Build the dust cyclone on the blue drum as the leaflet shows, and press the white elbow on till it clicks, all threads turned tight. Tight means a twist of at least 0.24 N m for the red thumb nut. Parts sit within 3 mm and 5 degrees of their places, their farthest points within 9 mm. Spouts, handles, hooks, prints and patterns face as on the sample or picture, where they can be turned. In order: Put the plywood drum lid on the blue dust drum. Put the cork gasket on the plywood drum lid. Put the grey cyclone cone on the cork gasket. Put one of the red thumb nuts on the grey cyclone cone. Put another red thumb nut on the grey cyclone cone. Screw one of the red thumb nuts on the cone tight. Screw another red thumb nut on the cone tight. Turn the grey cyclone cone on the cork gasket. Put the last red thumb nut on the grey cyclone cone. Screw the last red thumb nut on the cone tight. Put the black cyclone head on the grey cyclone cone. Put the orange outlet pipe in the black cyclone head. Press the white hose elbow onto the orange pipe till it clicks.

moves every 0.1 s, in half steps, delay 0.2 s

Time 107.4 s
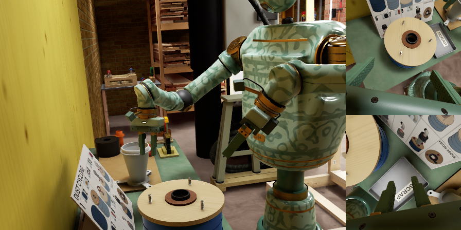C514 R469601527495599485406500533032e506568596 L534573449446580528546500589110e627525399

R449496598500466500500e504490549
R448496596499466503500
R448500596499464503500
R451502597500464500500
R452504594500464500500
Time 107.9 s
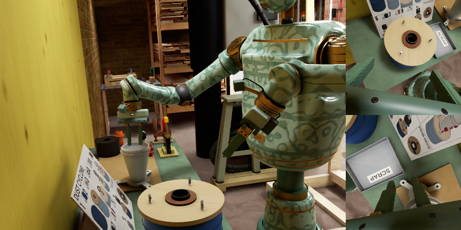C514 R455600552500599484400500502032e507565609 L534573449446580528546500589110e627525399

R452508592501466502500
R457514580501470502500e497494499
R465520563501476502500
R478522541501482502500
R488520523501488502500
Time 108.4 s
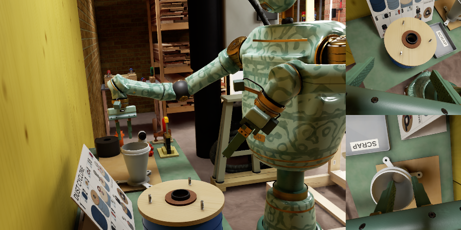C514 R443602575505599484404501472032e506562611 L534573449446580528546500589110e627525399

R495514510501494502500
R498506504501498502500
hold
hold
hold
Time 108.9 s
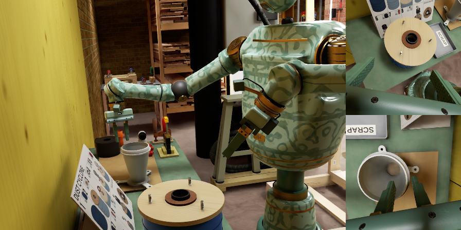C514 R441606580506599485406500465032e506562610 L534573449446580528546500589110e627525399

R497508495500498500500
R495518491501498502500
R497528490501498502500
R499534491501498502500
R501532495
R502526496
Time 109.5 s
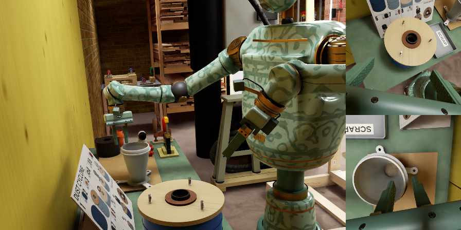C514 R440611579506599486407500463032e506564608 L534573449446580528546500589110e627525399

R502516499
R501510497
hold
hold
hold
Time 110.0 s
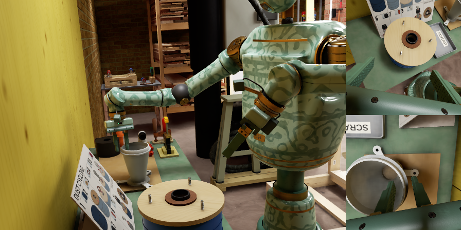C514 R440616577505599486407500463032e506565607 L534573449446580528546500589110e627525399

R501498502500500500468
hold
hold
hold
hold
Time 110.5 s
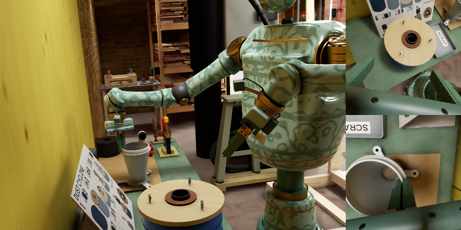C514 R440616578505599486407500463001e506565607 L534573449446580528546500589110e627525399

hold
R500488500
R500472500
R500446500
R500422500
R500400500500498500500
R502388499
